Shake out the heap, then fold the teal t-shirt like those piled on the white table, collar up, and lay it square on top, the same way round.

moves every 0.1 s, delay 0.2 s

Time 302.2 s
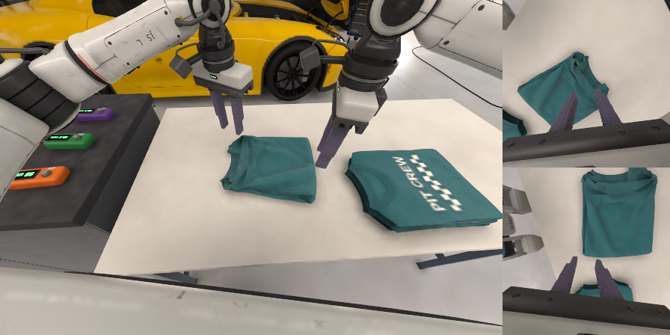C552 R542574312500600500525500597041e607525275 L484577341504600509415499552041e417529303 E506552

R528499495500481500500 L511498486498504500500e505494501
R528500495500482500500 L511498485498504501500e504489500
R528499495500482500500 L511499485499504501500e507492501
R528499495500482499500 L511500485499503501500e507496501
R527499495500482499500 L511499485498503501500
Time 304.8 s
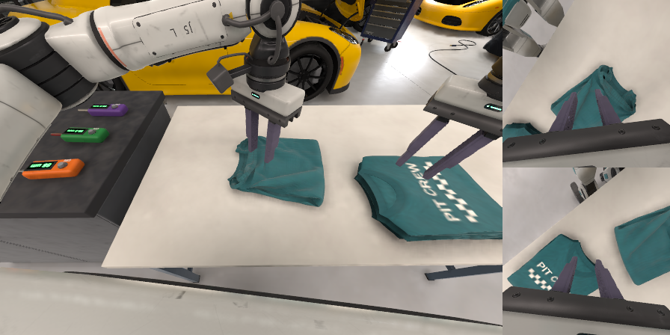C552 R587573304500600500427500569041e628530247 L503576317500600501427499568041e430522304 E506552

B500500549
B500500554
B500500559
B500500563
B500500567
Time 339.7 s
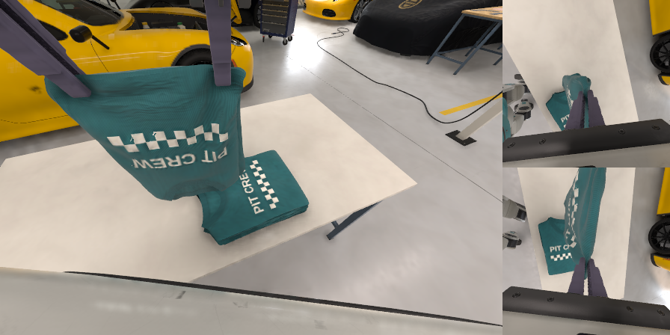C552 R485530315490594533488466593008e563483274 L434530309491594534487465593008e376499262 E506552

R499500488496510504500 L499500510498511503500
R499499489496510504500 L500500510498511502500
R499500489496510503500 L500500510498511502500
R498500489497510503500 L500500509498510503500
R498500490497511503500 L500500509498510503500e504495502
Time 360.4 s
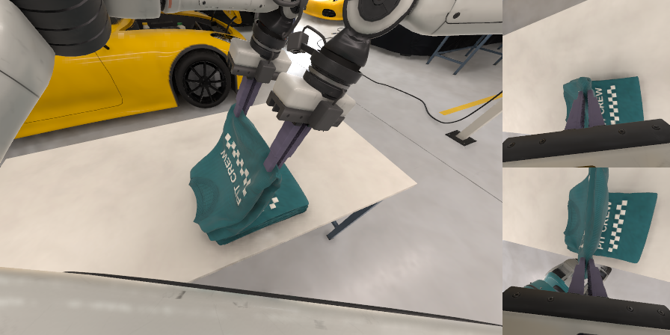C552 R507570302466594490587535534008e597502275 L488570351466593511588528537008e453502297 E506552

R507500502 L507500503
R507500503500500501500 L507500503501500502500
R508500503499500501500 L507500503
R508499503 L508500503501501501500
R507500503499500501500 L507500503501501501500
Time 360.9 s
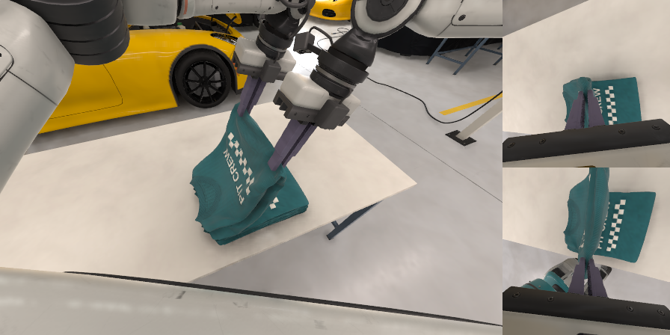C552 R510570303465593489587537533008e600503273 L491570352464593511588530538008e459505296 E506552

R505501502 L506501502
R505503502 L505503502500500501500
R505505502 L504505502
R505507502500500501500 L504507502500500501500
R504508501 L504508502
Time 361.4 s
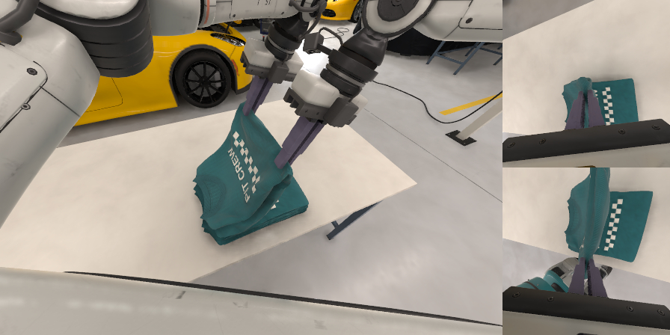C552 R514571305464592488586538533008e602505273 L495571353463592512587531537008e464508296 E506552

R503508501 L504508501501500501500
R502506500 L502505501
R501504500e501499499 L501504500
Re500498499
hold
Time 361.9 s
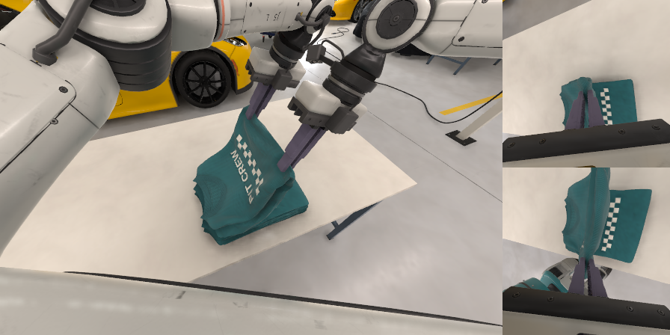C552 R516575305463592488586539533008e604507272 L496575354461591513587531538008e466510296 E506552

hold
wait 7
L499500500 B500500499
R499500500500500501500 L498500500 B500500498
L498500500 B500500496
R498500501 L497500500 B500500494
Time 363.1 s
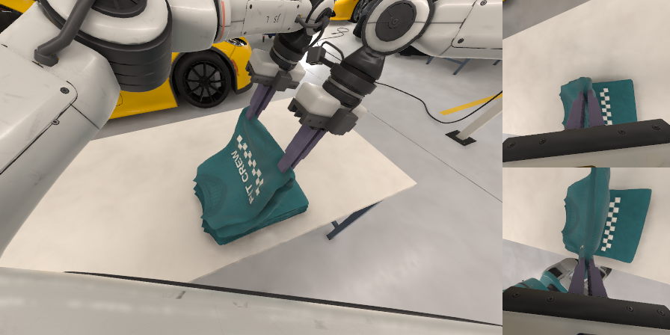C552 R516575305463592488586539533008e603507272 L496575354462591513587531538008e466510296 E506552

R497500501500499500500 L496500500499499501500 B500500492
R496500501 L494500501 B500500490
R495499501500499500500 L493500500500499500500 B500500488
R494499501500498500500 L490499500500498500500 B500500487
R492500501500497500500 L489499499500498500500e491493501 B500500486
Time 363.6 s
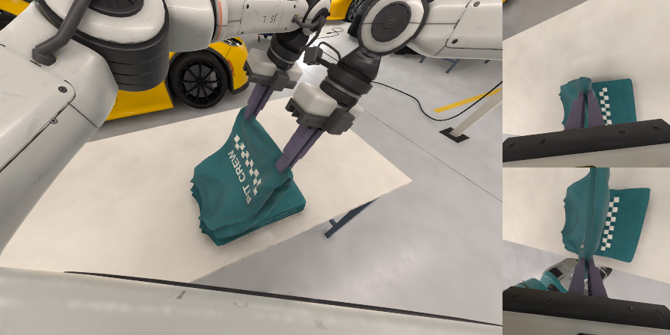C552 R514575306463592488585539534008e602507273 L494575354461591512586532539008e464510297 E506552

R492500501 L487500500500497500500e489492501 B500500484
R491500501500498500500 L486500500500497500500 B500500482
R490500501500497500500 L485500499500497500500 B500500481
R489500502500496500500 L483500499500497500500 B500500481
R488499502500496500500 L481500499500497500500 B500500480
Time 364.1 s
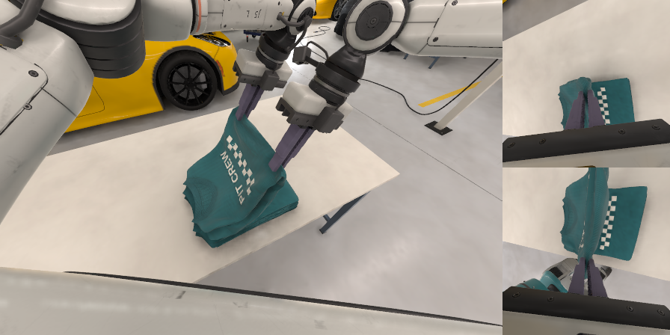C552 R509576306463592486584539538008e598507276 L487576354461591510584532543008e458507298 E506552

R487500501500496500500 L480500498500496500500 B500500478
R486500501500496501500 L480500497499496501500 B500500477
R486500501500496501500 L480499497499496501500 B500500477
R485500501500496500500e484498507 L479499497500496500500 B500500477
R484500501500496500500e483497507 L477500497500495500500 B500500476
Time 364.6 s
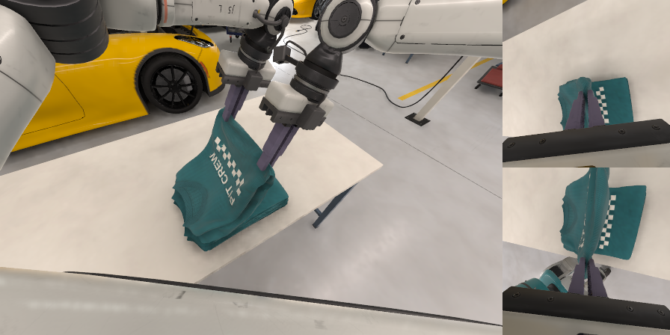C552 R502576307464592483580540545008e591508281 L477576353460591507581532549008e448504299 E506552

R484499501500496500500 L476500496500495500500 B500500476
R485499500500496500500 L477500495500496500500 B500500476
R485500500500496500500 L477500495500496500500 B500500476
R484500499500495500500 L477500495499495500500 B500500476
R484500499500495501500 L477500494499495501500 B500500476
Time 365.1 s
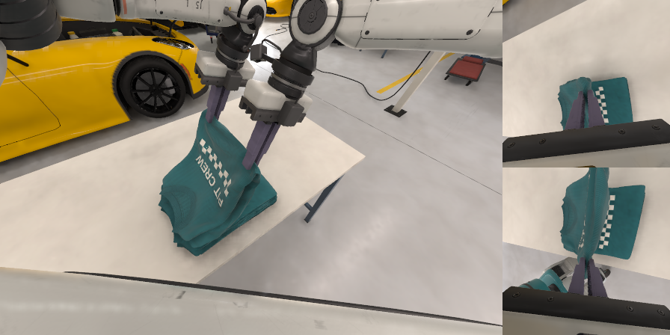C552 R494575307466592480577539551008e582508284 L464575351460591504577531556008e437500298 E506552

R484500499500496501500 L477500494500495501500e483493495 B500500477
R485500499500496500500 L478499494500496500500e482492494 B500500478
R484500498500495500500 L478499493500496500500 B500500479
R484500498500495500500 L478500493500496500500 B500500479
R486499499500496500500 L480500493499496500500 B500500480
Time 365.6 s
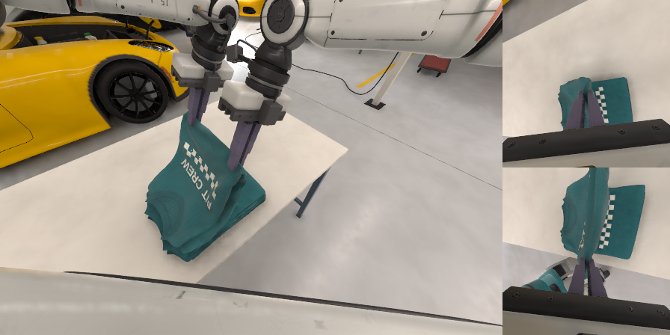C552 R485576307468592477572539558008e573509288 L452576348460591500571532563008e427498296 E506552

R487499499500497500500 L481500493499496500500 B500500482
R487500498500497500500 L482500493500496501500 B500500483
R487500497500496500500e486499501 L483500493500496501500 B500500484
R489500498500496500500e488498500 L484500493500496500500 B500500486
R490500498500497500500 L485499494500497500500 B500500488
